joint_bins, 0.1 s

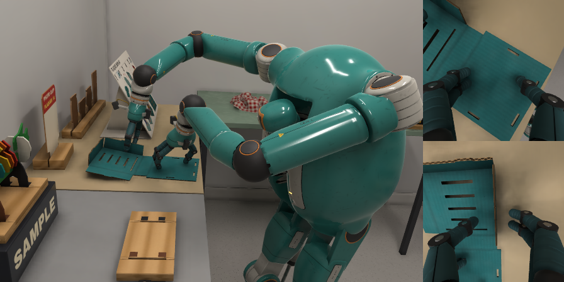R joints 71 84 -72 107 -100 66 -22, 473 -366 44, 21 -3 -98, -41 -91 -6, 53, tips 0 -35 145, 12 35 147, -12 34 147. L joints 75 2 -64 84 -123 74 -87, 361 -242 22, 8 -44 -90, -100 -7 -6, 79, tips 0 49 146, 12 -47 147, -12 -47 147. Torso joints 478. Base. Camera 714 786 528, -40 -84 -37, -91 40 7

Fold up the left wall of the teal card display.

128 128 128 128 128 128 128 107 128 128 128 128 128 128 128 128 128 128 128 128 128 128 128 128 171 128 128 128 128 128 128 128 128 128 128 128 128 128
